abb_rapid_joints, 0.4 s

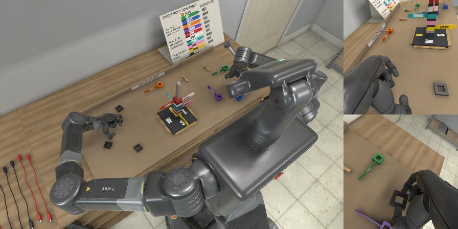R joints 24 65 -28 121 45 -104 127, 389 -383 128, 19 28 -94, 7 -96 -27, 17, tips 17 24 107, 17 68 108, 6 44 64, -10 41 57, -21 40 52. L joints 65 54 -79 75 124 -65 -44, 457 250 94, -38 -24 -90, -53 85 0, 26, tips 16 -18 106, 16 -75 108, 6 -43 74, -10 -41 66, -22 -39 59. Torso joints 340. Base. Camera -76 328 1004, 43 -31 -85, -57 -82 1
T_ROB_R: MoveAbsJ [24.4,64.8,-27.9,120.9,45.1,-103.7,126.5], vmax, fine, tool0;
T_ROB_R: g_MoveTo 16.9;
T_ROB_R: Set_thumb [17.1,23.8,106.9];
T_ROB_R: Set_index [17.1,67.7,107.9];
T_ROB_R: Set_middle [6.3,43.7,64.0];
T_ROB_R: Set_ring [-9.7,40.7,57.4];
T_ROB_R: Set_little [-21.4,40.3,52.1];
T_ROB_L: MoveAbsJ [65.3,53.9,-78.7,74.5,123.6,-65.4,-44.2], vmax, fine, tool0;
T_ROB_L: g_MoveTo 26.3;
T_ROB_L: Set_thumb [16.0,-18.1,106.2];
T_ROB_L: Set_index [16.1,-75.4,108.1];
T_ROB_L: Set_middle [6.3,-43.3,73.9];
T_ROB_L: Set_ring [-9.6,-40.7,66.3];
T_ROB_L: Set_little [-21.7,-39.4,59.3];
Set_torso [339.9];
Set_base [0.0,0.0,0.0];

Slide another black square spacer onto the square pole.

T_ROB_R: MoveAbsJ [47.4,61.7,-40.4,128.1,56.2,-106.5,110.2], vmax, fine, tool0;
T_ROB_R: g_MoveTo 2.1;
T_ROB_R: Set_thumb [18.1,34.8,102.9];
T_ROB_R: Set_index [20.1,54.7,102.9];
T_ROB_R: Set_middle [6.3,44.7,62.7];
T_ROB_R: Set_ring [-9.8,41.8,56.3];
T_ROB_R: Set_little [-21.6,42.0,50.6];
T_ROB_L: MoveAbsJ [58.8,56.9,-78.0,65.1,128.9,-61.7,-52.2], vmax, fine, tool0;
T_ROB_L: g_MoveTo 26.4;
T_ROB_L: Set_thumb [16.1,-17.6,106.2];
T_ROB_L: Set_index [16.1,-75.5,108.0];
T_ROB_L: Set_middle [6.3,-43.3,74.0];
T_ROB_L: Set_ring [-9.6,-40.7,66.4];
T_ROB_L: Set_little [-20.8,-38.6,59.7];
